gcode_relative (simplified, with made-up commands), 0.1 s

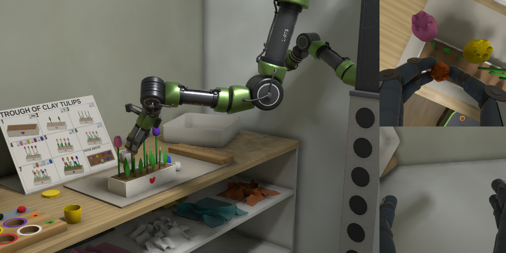R 572 -253 373, 99 -7 -12, 12 0 99, 126, tips 0 -75 146, 12 74 147, -12 74 147. L 439 571 160, 40 22 -89, 48 -88 0, 16, tips 0 15 144, 12 -17 146, -12 -19 146. Base. Camera -872 1472 611, 73 -64 -23, -66 -75 0

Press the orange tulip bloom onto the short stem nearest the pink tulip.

T2 G91 G1 X0.1 Y0.0 Z-1.2 A0.0 B0.0 C0.0 S1.2
